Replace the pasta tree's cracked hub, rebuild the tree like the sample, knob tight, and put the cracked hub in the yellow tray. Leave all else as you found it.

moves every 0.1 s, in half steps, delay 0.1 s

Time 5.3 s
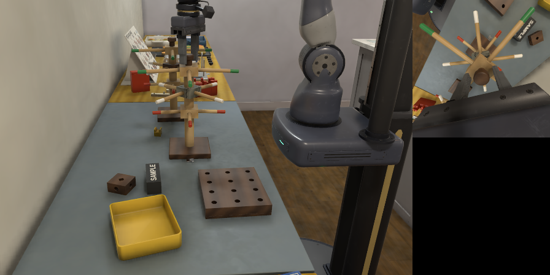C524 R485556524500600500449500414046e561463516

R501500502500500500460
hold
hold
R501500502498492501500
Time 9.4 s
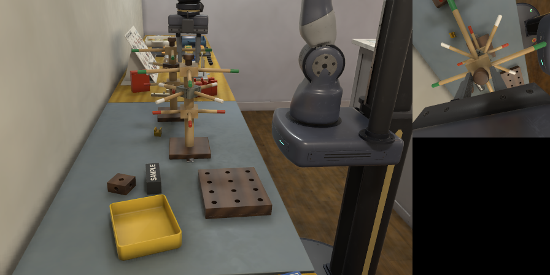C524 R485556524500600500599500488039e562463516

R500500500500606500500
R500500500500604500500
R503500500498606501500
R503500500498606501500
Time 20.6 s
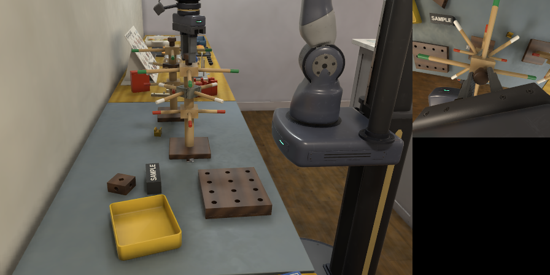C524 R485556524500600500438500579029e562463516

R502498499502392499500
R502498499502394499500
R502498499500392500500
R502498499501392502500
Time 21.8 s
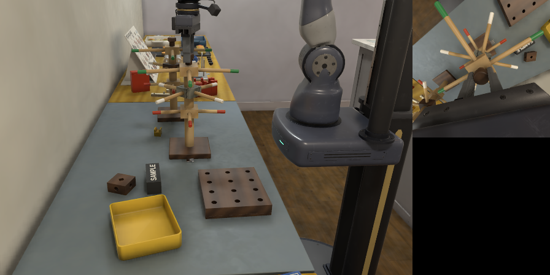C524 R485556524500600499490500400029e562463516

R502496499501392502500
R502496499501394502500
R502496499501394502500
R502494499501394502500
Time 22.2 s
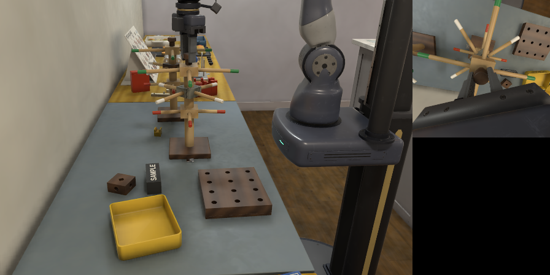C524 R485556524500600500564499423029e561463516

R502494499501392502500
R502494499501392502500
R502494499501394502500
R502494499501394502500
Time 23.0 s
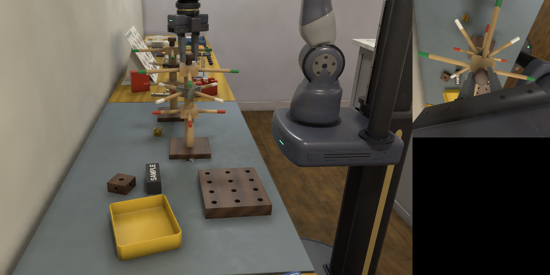C524 R485556524501600500576499565029e562463516

R502492499498400501500
R502492499500436500500
hold
R502494499498496501500
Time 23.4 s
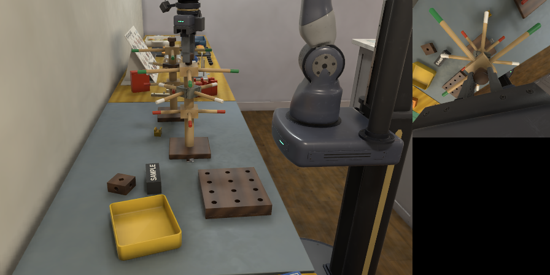C524 R485556524501600500529500596029e562463515

hold
hold
R502496499498500501510
R502498499498508501500
R503500500500544500500
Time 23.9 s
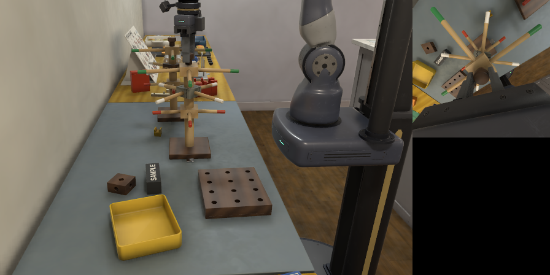C524 R485555524500600500529500596037e562463515

R501502502500582500500
R500500500500602500500
R500498500500606500500
R501500502498606501500
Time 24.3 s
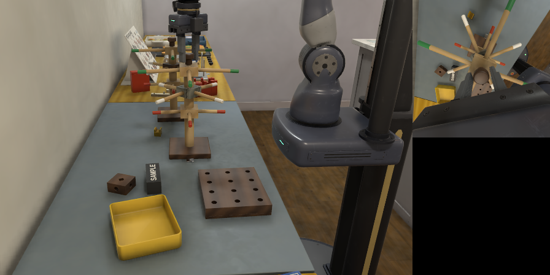C524 R485555524500600500579500562039e562463515

R501500502498604501500
R501498502500604500500
R500498500500606500500
R500500500500606500500
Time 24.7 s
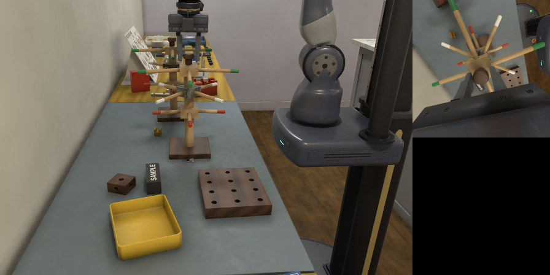C524 R485555524500600500599500488039e562463515

R501500502500604500500
R501500502498606501500
R501500502498606501500
R501498502497606500500
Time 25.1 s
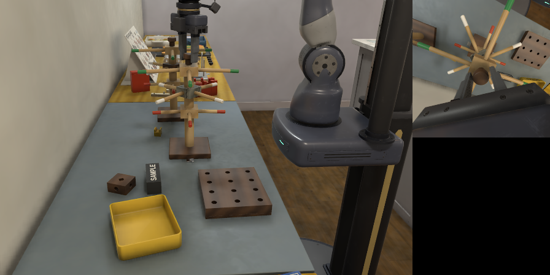C524 R485556524500600500561500421039e562463515

R500498500499606498500
R500500500500604500500
R502500499500604500500
R503500500500606500500
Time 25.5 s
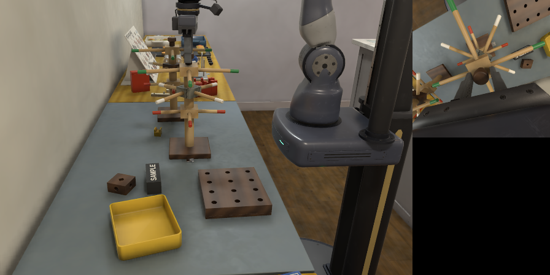C524 R485556524500600500487500401039e562463515

R501498502498606501500
R501500502498606501500
R501500502500606500500
R500500500500604500500
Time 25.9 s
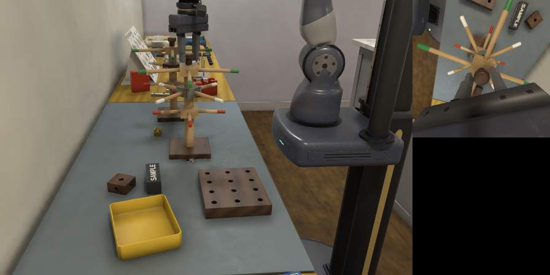C524 R485556524500600500420500440039e562463515

R500498500498604501500
R500498500498606501500
R501500502500604500500
R501500502500606500500
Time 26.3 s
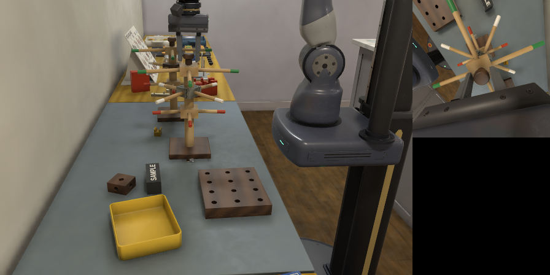C524 R485556524500600500401500514039e562463515

R500498500500606500500
R500498500498604501500
R501500502498604501500
R501500502500606500500
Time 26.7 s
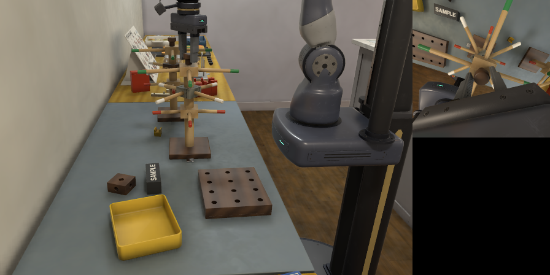C524 R485556524500600500441500580039e562463515

R500500500500598500500
R500500500500562500500
hold
hold
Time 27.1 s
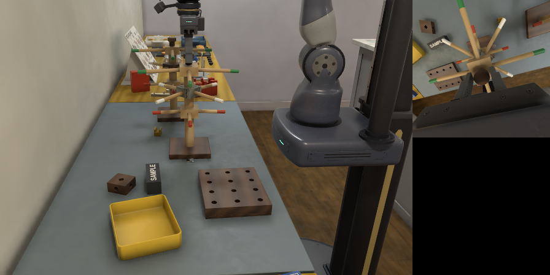C524 R485556524500600500494500600039e562463515

R503498500500500500461
hold
hold
hold
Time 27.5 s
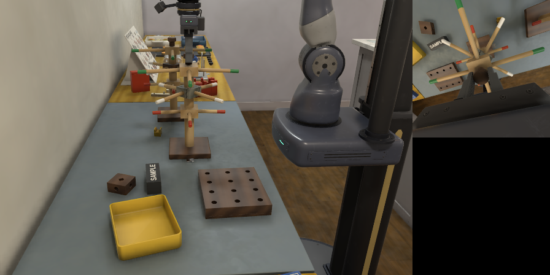C524 R485555524500600500494500600030e562463515

R500500500498492501500
R500500500500456500500
R500500500500416500500
R500498500500398500500
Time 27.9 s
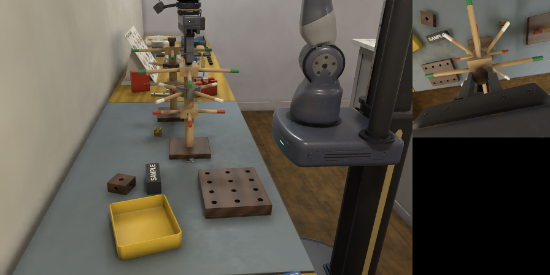C524 R485555524500600500472500596029e562463515

R502498499500396500500
R502498499500396500500
R502498499500396500500
R502498499500394500500
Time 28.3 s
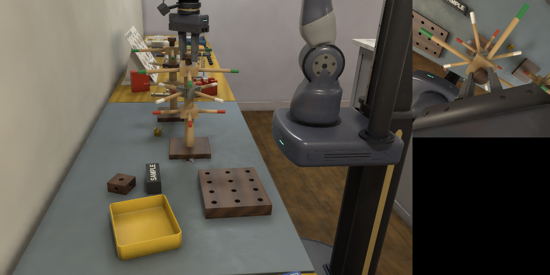C524 R485555525500600500412500548029e562463516

R502498499502394499500
R502498499502394499500
R502498499500396500500
R502496499500394500500
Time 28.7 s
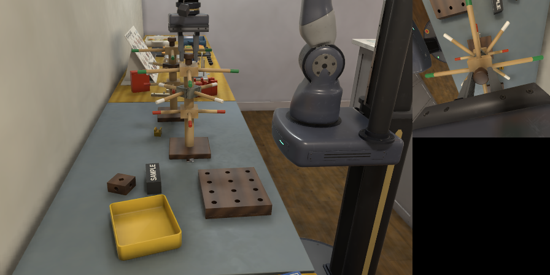C524 R485555525500600500404500471029e562463516

R502496499503394500500
R503496498501394502500
R503496498500394500500
R503496498502396499500
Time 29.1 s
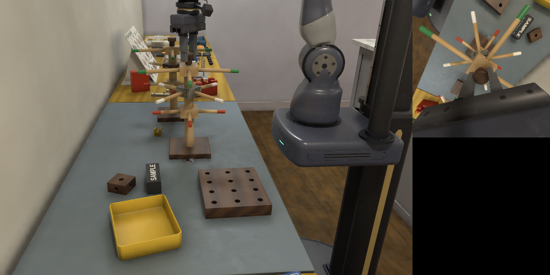C524 R485555524500600500453500412029e562463516

R504496499501396502500
R503496500501394502500
R503496500503394500500
R503496500503394500500
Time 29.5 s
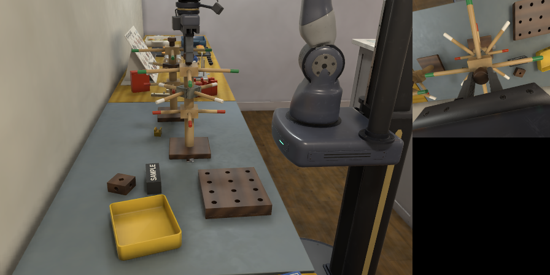C524 R485555524500600499530499405029e562463516

R503496500503394500500
R503494500503394500500
R503494500501394502500
R503494500501394502500
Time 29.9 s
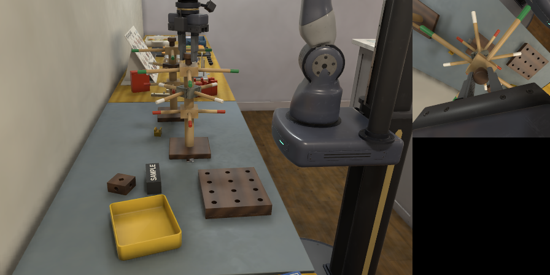C524 R485555524501600499589499455029e562463516

R503494500501396502500
R503494500501394502500
R501494502501394502500
R501494502501396502500
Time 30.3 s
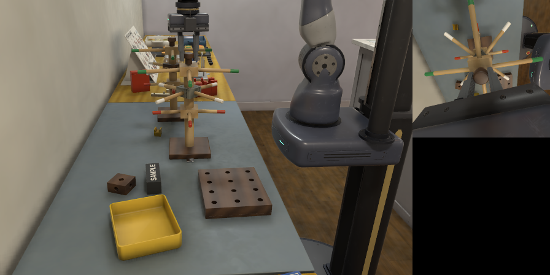C524 R485555524501600500595499532029e562463516

R501494502501396502500
R500494500500394503500
R500492500500402503500
R500492500500438503500
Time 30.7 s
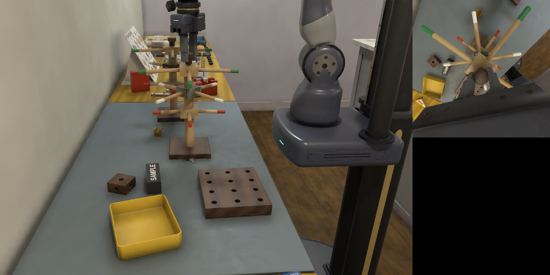C524 R485555524501600500546500589029e562463516

R500494500500476503500
hold
hold
R500496500498502501510
R500498500498508501500
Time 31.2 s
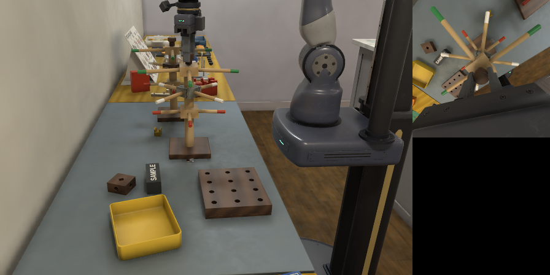C524 R485555524501600500528500596029e562463515

R500498500500544503500
R500500500498584501500
R500500500498602501500
R500500500498606501500
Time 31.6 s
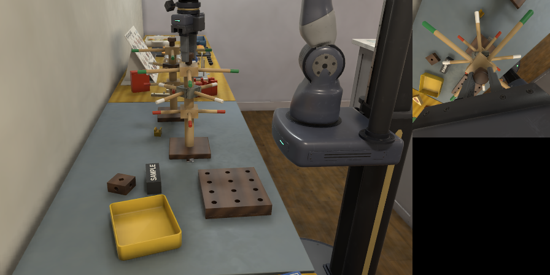C524 R485555524500600500557500582031e562463516

R503500500500606500500
R503500500500606500500
R503500500500604500500
R501498502498604501500
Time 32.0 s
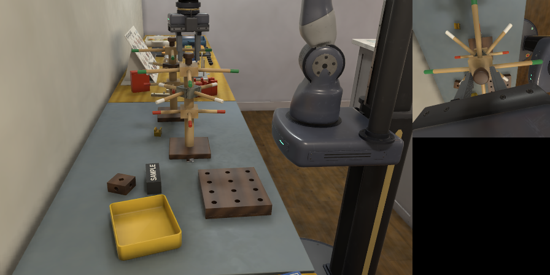C524 R485555524500600500599500517039e562463515

R501498502498606501500
R500500500500606500500
R500500500500606500500
R500500500500604500500
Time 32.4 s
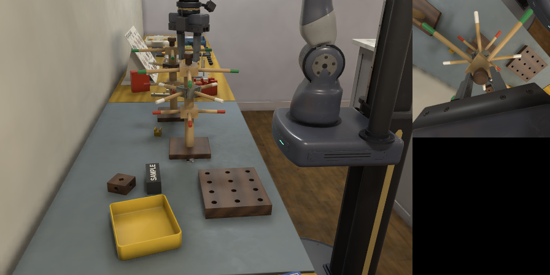C524 R485555524500600500581500442039e562463515

R501498502498606501500
R501500502497606500500
R501500502499606498500
R500500500500606500500
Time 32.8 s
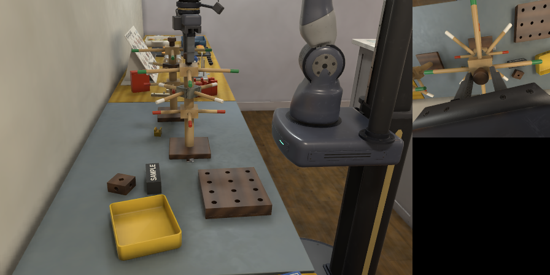C524 R485555524500600500516500401039e562463515

R500498500500604500500
R503498500498604501500
R501500502498604501500
R501500502500606500500
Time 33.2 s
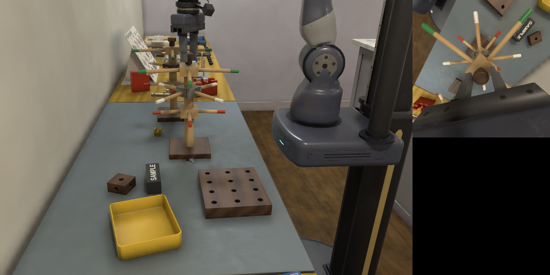C524 R485555524500600500441500419039e562463515

R500500500500606500500
R500498500500604500500
R501498502498606501500
R501500502498606501500
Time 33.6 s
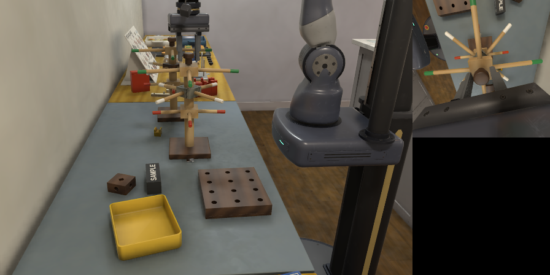C524 R485555524500600500401500485039e562463515

R503500500500604500500
R500500500500606500500
R500498500498604501500
R501498502498604501500
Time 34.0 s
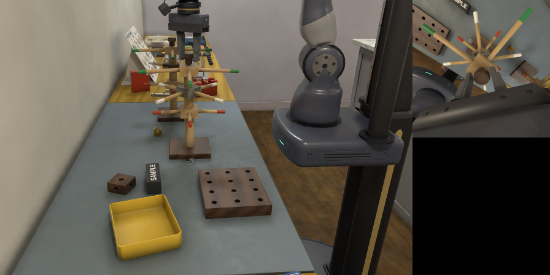C524 R485555524500600500420500560039e562463515

R501500502500604500500
R500500500500598500500
R500500500500562500500
hold
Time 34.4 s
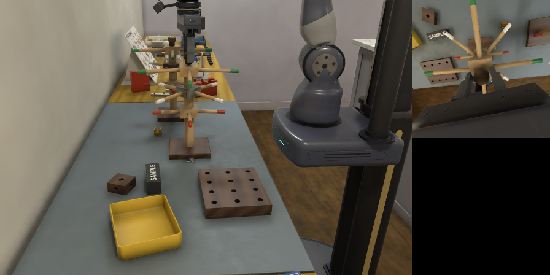C524 R485555524500600500484500599039e562463515

hold
R501498502500500500461
hold
hold
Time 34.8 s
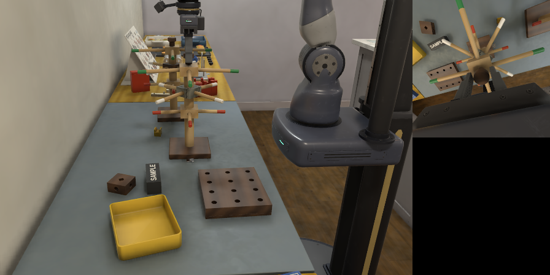C524 R485555524500600500494500600037e562463515

R502500499
R502500499500492500500
R502500499500456500500
R502500499500416500500
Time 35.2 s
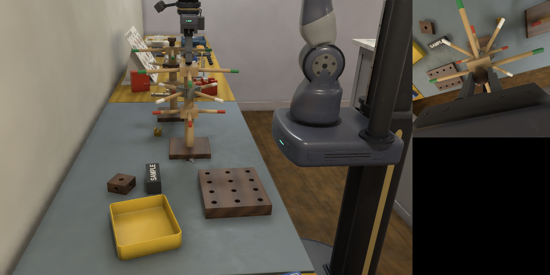C524 R485555524500600500492500600029e562463515

R502498499500398500500
R502498499500394500500
R502498499500394500500
R502498499500392500500
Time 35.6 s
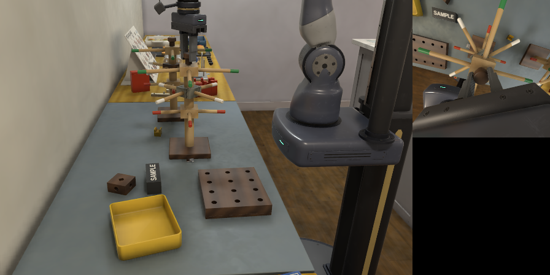C524 R485555524500600500431500572029e562463515

R502498499500394500500
R502498499500394500500
R502498499502394499500
R502498499503392500500
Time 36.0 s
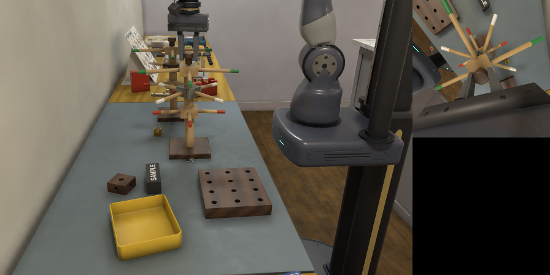C524 R485555524500600500400500501029e562463516

R502498499501394502500
R502496499500392500500
R502496499500392500500
R502496499501394502500
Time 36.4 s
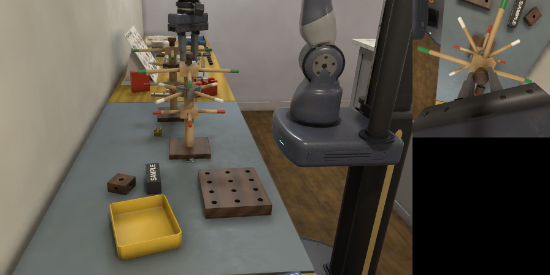C524 R485555524500600500429500429029e562463516

R502496499501394502500
R502496499501394502500
R502496499503394500500
R502496499501394502500
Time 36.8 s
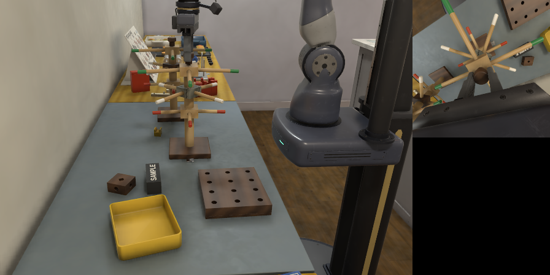C524 R485555524500600499500499400029e562463516

R503496500501394502500
R503496500501392502500
R503496500501394502500
R502494499501394502500
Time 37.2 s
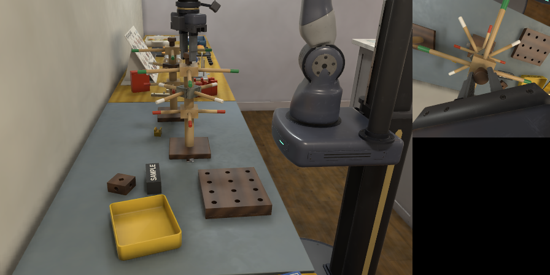C524 R485555524500600499572499430029e562463516

R502494499501394502500
R502494499501396502500
R502494499501394502500
R502494499501394502500
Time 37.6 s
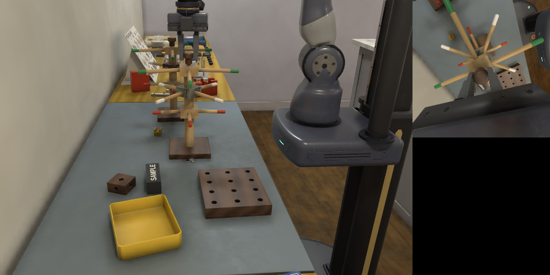C524 R485555524501600500600499501029e562463516

R502494499501394502500
R502494499500394503500
R502494499500394503500
R502494499500402503500
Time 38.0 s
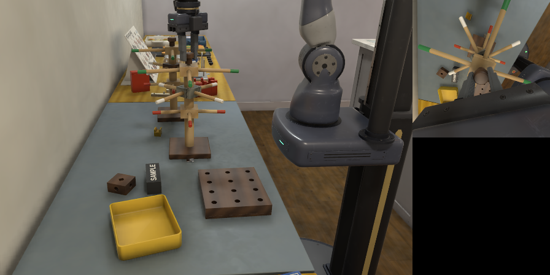C524 R485555524501600500569500573029e562463515

R502494499500438503500
hold
hold
R502494499498500501500
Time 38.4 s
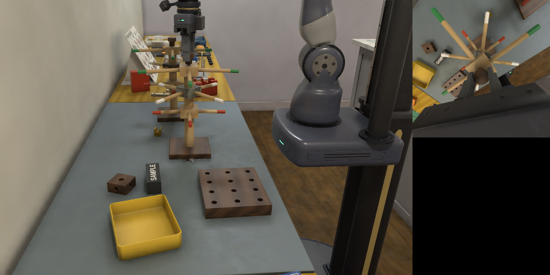C524 R485555524500600500528500596029e562463515

hold
hold
R502496499498502501510
R502498499498508501500
R502500499500544500500
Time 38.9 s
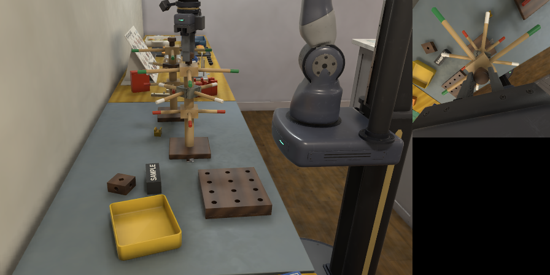C524 R485555524500600500529500596036e562463515

R501500502500584500500
R501500502498604501500
R501500502498606501500
R501500502500606500500
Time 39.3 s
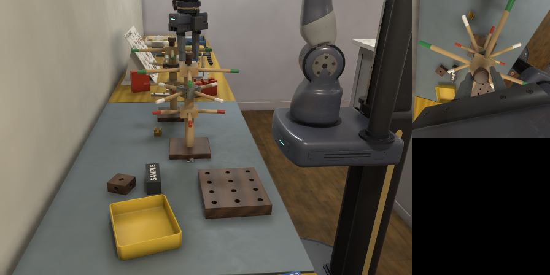C524 R485555524500600500578500562039e562463515

R500500500500606500500
R500500500500604500500
R501498502500606500500
R501498502498606501500
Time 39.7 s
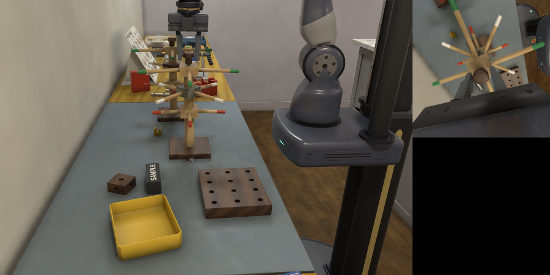C524 R485555524500600500599500488039e562463515

R501500502498606501500
R500500500499606498500
R500500500499606498500
R500498500500604500500
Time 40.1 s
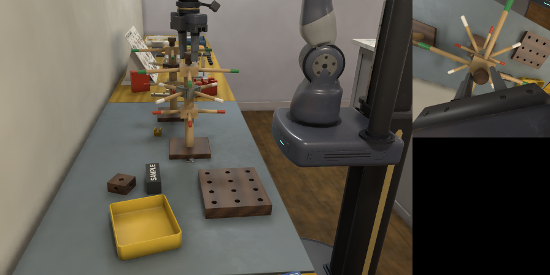C524 R485555524500600500561500421039e562463515

R503498500498606501500
R501500502498606501500
R501500502500604500500
R500500500500606500500
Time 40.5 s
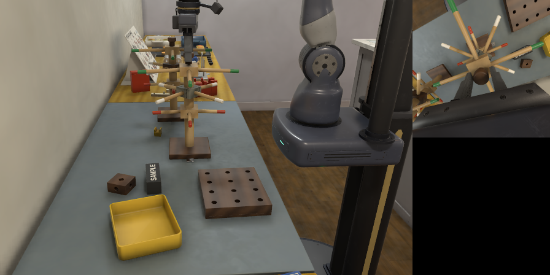C524 R485555524500600500487500401039e562463515

R500498500500606500500
R501498502498606501500
R501500502498606501500
R503500500500604500500
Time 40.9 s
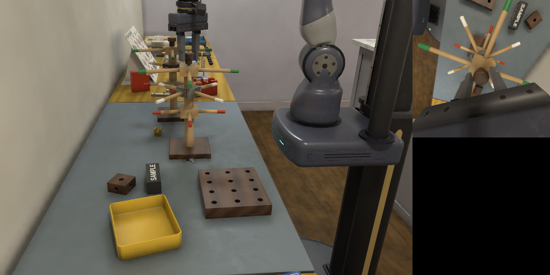C524 R485555524500600500420500440039e562463515

R500500500500606500500
R500498500498606501500
R501500502498604501500
R501500502500604500500
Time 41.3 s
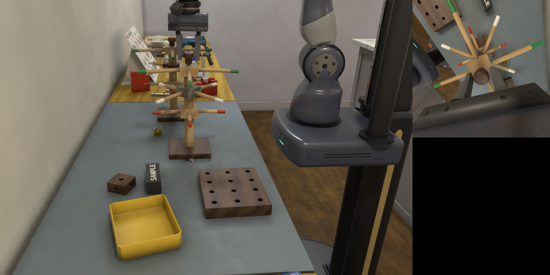C524 R485555524500600500401500515039e562463515

R501500502500606500500
R500498500498606501500
R501498502498604501500
R501500502500604500500
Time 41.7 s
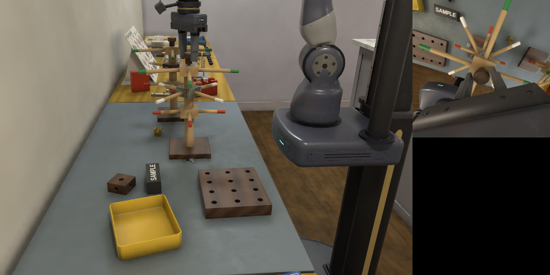C524 R485555524500600500441500581039e562463515

R502500499500598500500
R502500499500562500500
hold
hold
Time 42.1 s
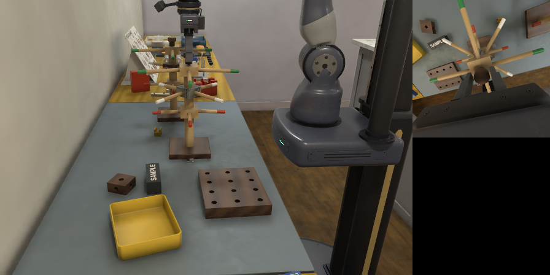C524 R485555524500600500494500600039e562463515

R501498502500500500461
hold
hold
hold
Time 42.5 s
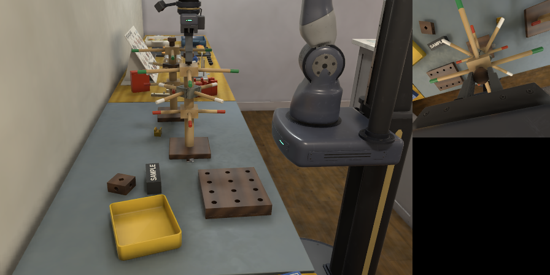C524 R485555524500600501494499600030e562463515

R500500500498492501500
R500498500498456501500
R500498500500418500500
R500498500500398500500
